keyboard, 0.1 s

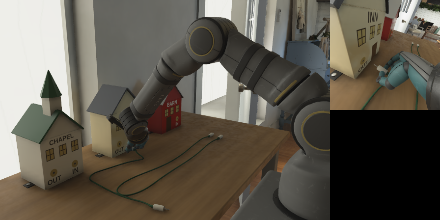R -106 392 899, -41 86 31, 60 0 80, 2, tips 18 28 90, 15 47 92, 6 38 52. Base. Camera 1181, 0 27 96, 100 0 0

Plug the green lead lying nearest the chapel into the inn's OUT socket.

> w1 x2
